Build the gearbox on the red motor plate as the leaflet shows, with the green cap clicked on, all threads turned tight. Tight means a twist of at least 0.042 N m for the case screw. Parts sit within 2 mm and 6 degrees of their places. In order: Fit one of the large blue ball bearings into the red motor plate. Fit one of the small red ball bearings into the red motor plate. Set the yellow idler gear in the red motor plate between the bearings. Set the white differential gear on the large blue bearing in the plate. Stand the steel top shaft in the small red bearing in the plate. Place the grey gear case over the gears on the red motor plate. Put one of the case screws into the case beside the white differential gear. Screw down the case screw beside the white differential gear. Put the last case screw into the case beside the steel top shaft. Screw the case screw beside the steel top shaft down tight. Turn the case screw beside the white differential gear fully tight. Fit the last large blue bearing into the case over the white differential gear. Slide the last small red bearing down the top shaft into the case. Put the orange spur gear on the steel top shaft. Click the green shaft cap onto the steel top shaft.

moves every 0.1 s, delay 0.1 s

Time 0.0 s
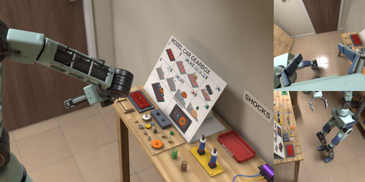C539 R449700490453566559580504559138e406611437

hold
B505502500
B517507500
B532513500
B541516500
B540515500
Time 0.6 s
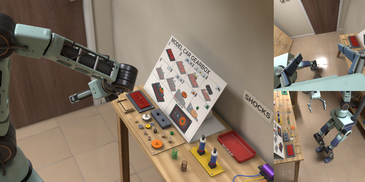C539 R455700502453566559580504559138e412611448

B531512500
B516506500
hold
hold
hold
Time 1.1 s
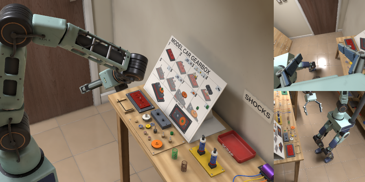C539 R459700509453566559580504560138e416611456

hold
hold
R505504501499504500500
R511510504498510500500
R519517507496517500500
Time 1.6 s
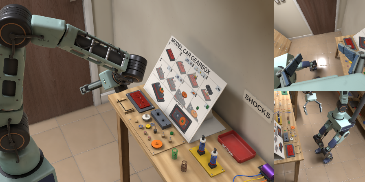C539 R462702510457567561584505554138e416611455

R527524509495524500500
R531527511494528500500
R533529511493529500500
R533529511493530500500
R534529511493530500500
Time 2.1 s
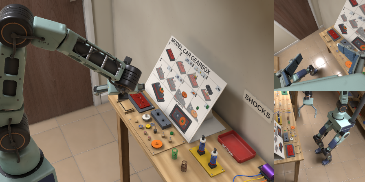C539 R480718516492575566599510500138e417611456

R533529510493530500500
R533529511493530500500
R533529511493530500500
R533529511493530499500
R532529510493530499500
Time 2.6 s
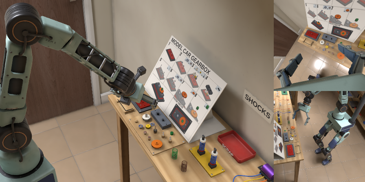C539 R496733521522582553587508451138e421613463

R531528510493529500500
R528524509494525500500
R523520508495521500500
R516514506496515499500
R510508505498509499500
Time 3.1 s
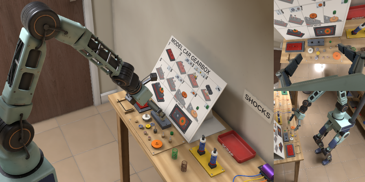C539 R509745526540587530559501419138e426620480

R505503501499504499500
hold
hold
R499500501500500500500
hold
hold
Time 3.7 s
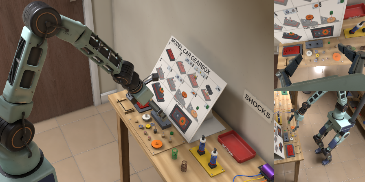C539 R511746526541587528556500417138e426620483

hold
R495506502497499504460
R490513505494497509460
R482523508488495515460
R476530508484494521460
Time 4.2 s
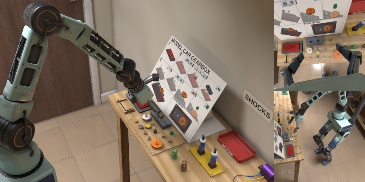C539 R506751528529594521560500420115e425626494

R475530508483494521460
R479526506485495518460
R485520504490497512460
R492514503495498507468
R497507501
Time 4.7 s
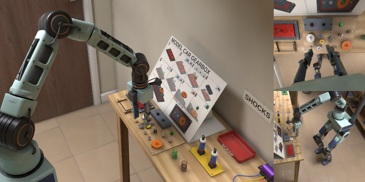C539 R497764531500600499566499425040e429641511

hold
hold
hold
hold
R500503499500500500486
R500507499
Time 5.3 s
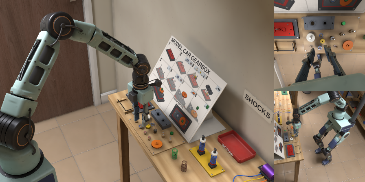C539 R497765531500600499566499425039e429641511

R500510499
R500510500
R500508500
R501507500
R500504500
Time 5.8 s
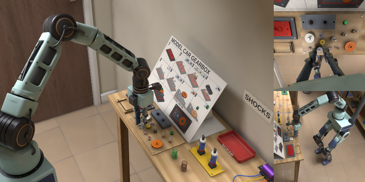C539 R497769530500600499566499425026e431644512

hold
hold
hold
R500500500500500500488
hold
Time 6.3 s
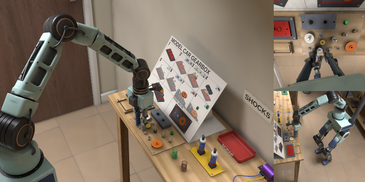C539 R497770530500600499566499425025e431644512

hold
hold
hold
R500496500
R500490501
R500481506500496500500
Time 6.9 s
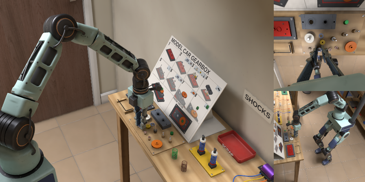C539 R497768531500600499566499425018e430643512

R500476514500490500500
R499483528500481500500
R498495541500473500500
R498502548500468500500
R498502548500468500500
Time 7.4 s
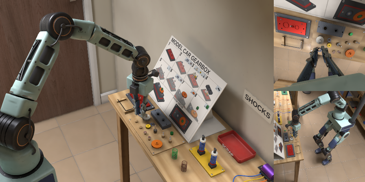C539 R496761545500600499587499450018e430644514

R498501547500468500500
R498502547501468500500
R498502548501468500500
R498502546501469499500
R498505541501472499500
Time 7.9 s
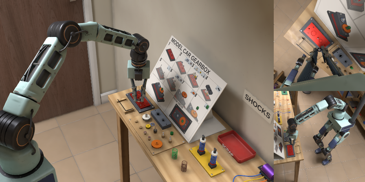C539 R495762571500600498600500509018e434657521

R499509533501478500500
R500512519501488500500
R500511507501495500500
R500506501
hold
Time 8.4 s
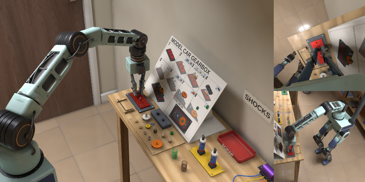C539 R494767583501600499593500536018e436666524

hold
R500500500
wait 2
R499502500
R498503500
R498504500
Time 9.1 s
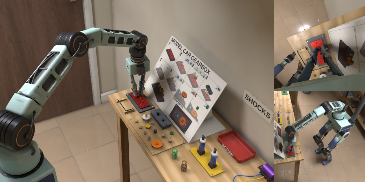C539 R494768582501600499593500536018e436666524

R499504500
hold
R500502500
hold
hold
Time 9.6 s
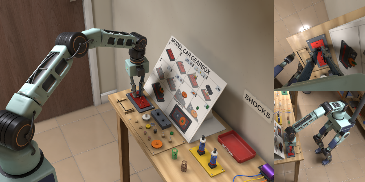C539 R493769582501600499593500536018e436666524

R500500500500500501510
R500499500500500501507
R500499500500500500500
R500498500
R500497500
R500497500
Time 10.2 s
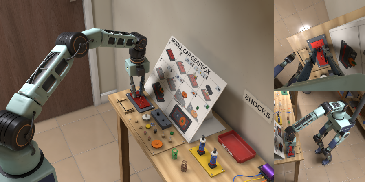C539 R493769582500600499593500536025e436666524

R500496500
R500496500
R500497500
hold
hold
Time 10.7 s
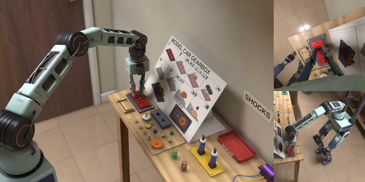C539 R493767582500600499593500536025e436665523

hold
R500501500500500500483
hold
R500501500
R500502500
R500504500
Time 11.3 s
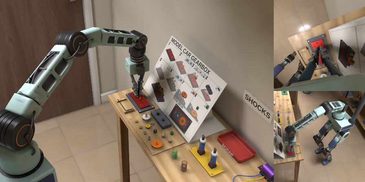C539 R493767582500600499593500536006e436666524

R500505500
R500506500
R499507500
R499509499
R499512499
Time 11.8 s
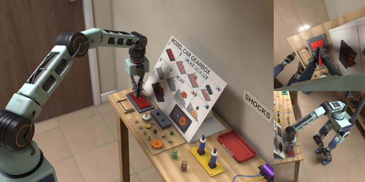C539 R493769582500600500593500536006e436666524

R499514499
R499516499
hold
R499515499
R499509499
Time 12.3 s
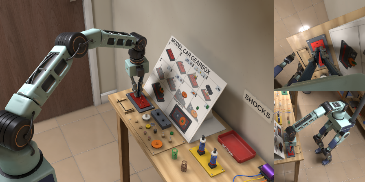C539 R493769582501600500593499536006e436667524

R500504500
R500502500
R500500500
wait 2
R500497500500500500528
R500492500
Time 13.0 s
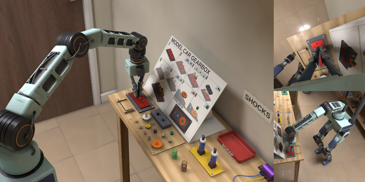C539 R493769582500600499593500536006e436666524

R501482497
R501476490
R503480474500501500500
R505491460500502500500
R506497453500502500500
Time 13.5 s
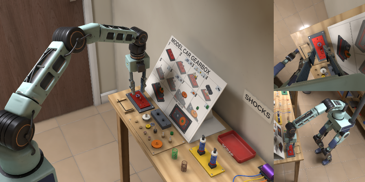C539 R494760574500600499594500535034e435654518

R506499452500502500500
R506499451
R506500450499502501500
R506500451499502501500
R506500451499502500500
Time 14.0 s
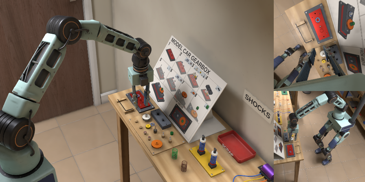C539 R498760545500600500595500531034e435641507

R506499451499502500500
R506500454499502500500
R506505460499502500500
R504510470
R502512484
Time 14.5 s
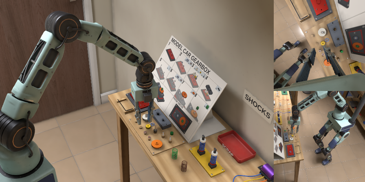C539 R501761522500600499596500528034e438635498

R501511495500501500500
R499507500
hold
hold
hold
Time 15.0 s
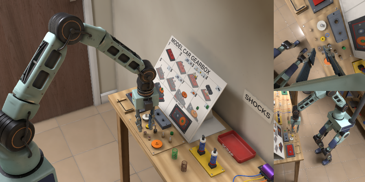C539 R501765521500600499596500527034e439636498

hold
R500503500500500500486
R500507500
R500511500
R500511500
R500509499
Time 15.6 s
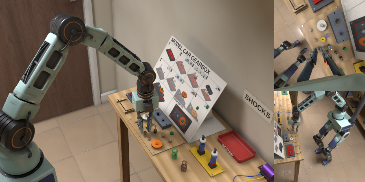C539 R501768521500600499596500527020e440638500

R500507499
hold
hold
hold
R500500500500500500489
hold
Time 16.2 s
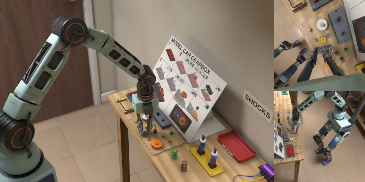C539 R501770521500600499596500527020e441639500

hold
hold
R500498500
R500493500500500500497
R500486503500500500497
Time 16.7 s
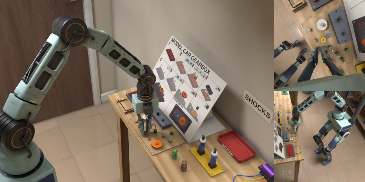C539 R501770521500600499596500527012e441638500

R500479507500500500497
R499480519499500500505
R498489536
R498499546
R498503549
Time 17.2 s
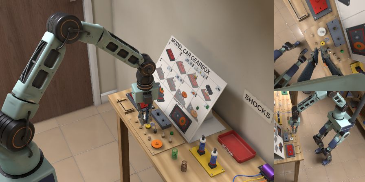C539 R500762535500600498596501527012e437640504

R498502549
R498502549
R498502549
R497502548
R498504543
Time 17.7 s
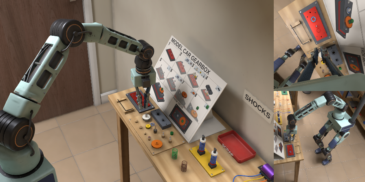C539 R499763559500600498596501527012e436652516

R498509536
R499512522
R500511510
R500507503
hold
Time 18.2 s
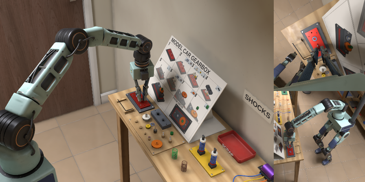C539 R498768572500600498596500527012e438661521

R500501500
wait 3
R500501499
R500503499
R500504500
R500504500
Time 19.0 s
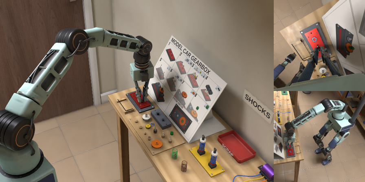C539 R498769572500600499596500527012e438662521

hold
hold
R500501500500499500510
R500500500500499500507
hold
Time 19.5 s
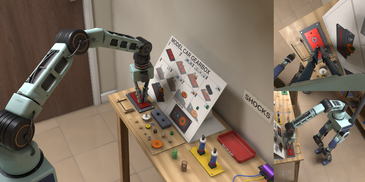C539 R498769572500600499596500528019e438662521

R501499500
R501497500
R500496500
R500496500
R500496500
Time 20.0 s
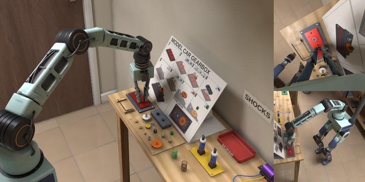C539 R498768572500600499596500528019e438661520

hold
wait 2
R500500500500500500489
R500501500
hold
R499502500
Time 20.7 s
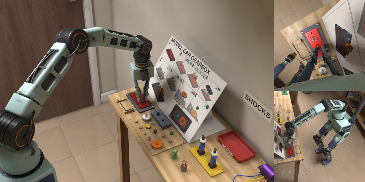C539 R498768572500600499596500528008e438661520

R499504499
R500505499
R500506500
R500507500
R500510500
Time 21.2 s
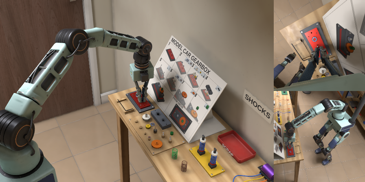C539 R498769572500600499596500528007e438661521

R500513500
R500514499
R499516499
R499516499
hold
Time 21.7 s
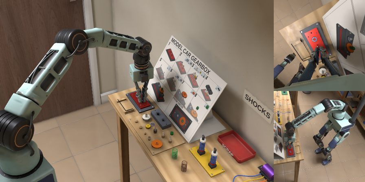C539 R498769572501600500596499528007e438661521

R500510500
R500505500
R500502500
R500501500
hold
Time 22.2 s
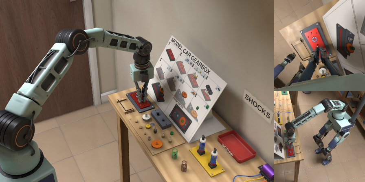C539 R498769572500600499596500528007e438661521

hold
R500497500500500500536
R500491499501501500500
R501483495502506499500
R502480489504511498500
R503486480508519497500
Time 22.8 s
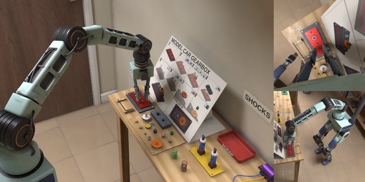C539 R499763570502600502598498520041e436655518

R503494473511526496500
R503498470512528495500
R503499470512528494500
R504500469511529495500
R504499469511529495500
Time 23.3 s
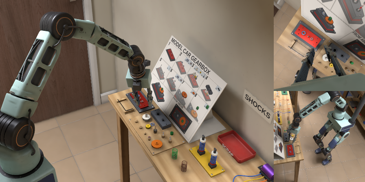C539 R501761552519596521592490462043e429637507

R504499469512529495500
R504499470512529495500
R504500469511529495500
R504501470511528495500
R504506472509524495500
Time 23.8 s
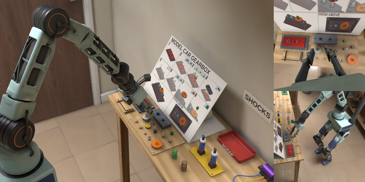C539 R502761537540588526561495421043e431627492

R504510476507519496500e533500464
R502512487505512498500
R500511497
hold
hold
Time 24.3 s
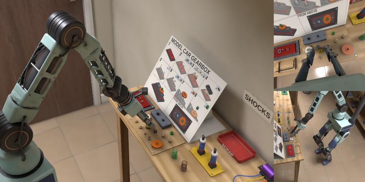C539 R503766531548585524545500411043e443629482

R500500500500500500500
hold
hold
R500503501500500500487
R501505501
R501507500
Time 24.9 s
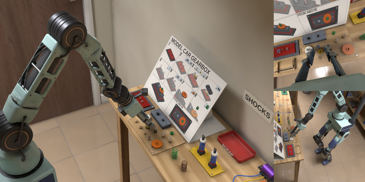C539 R504767531548585524545500411034e444630482

R500508500
R500509500
R500508500
R500505500
hold
